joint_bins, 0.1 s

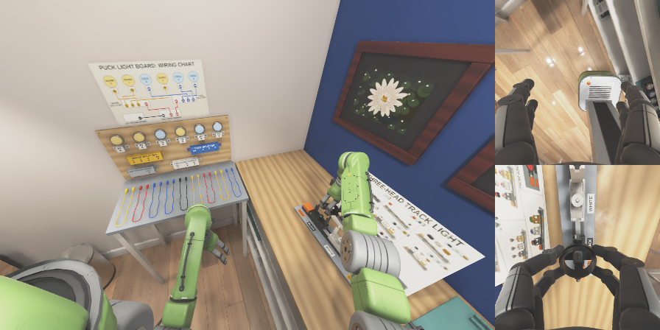R joints 5 36 40 31 126 138 -1, 650 -252 184, -2 -1 -100, -54 84 0, 38, tips 19 -26 146, 18 28 146, -18 27 146, -18 -26 145. L joints 8 -27 49 94 67 -156 148, 391 243 78, 0 0 -100, 0 -100 0, 126, tips 18 74 147, 18 -74 147, -18 -74 147, -18 74 147. Torso joints 775. Base. Camera 118 19 794, 77 17 -62, 22 -98 0

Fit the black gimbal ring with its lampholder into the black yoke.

126 137 115 127 135 118 137 48 128 128 128 128 128 128 128 128 128 128 128 128 128 128 128 128 128 128 128 255 128 128 128 128 128 128 128 128 128 128 128 128 128 128 128 128
